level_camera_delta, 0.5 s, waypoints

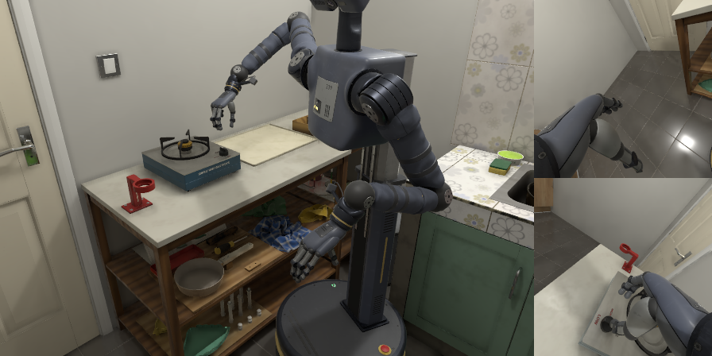R -176 514 1528, 2 99 -16, -70 -10 -71, 48, tips 15 15 124, 24 78 125, 7 78 125, -10 40 64, -21 39 59. L 111 662 824, 0 100 0, 93 0 36, 96, tips 15 12 123, 21 -106 124, 4 -106 125, -13 -107 122, -28 -104 102. Base. Camera 729, -1 44 90, 100 2 0

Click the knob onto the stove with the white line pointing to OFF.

R515470490500500500501t500500500i500500500m500501500r500500502l500500500 L500500500
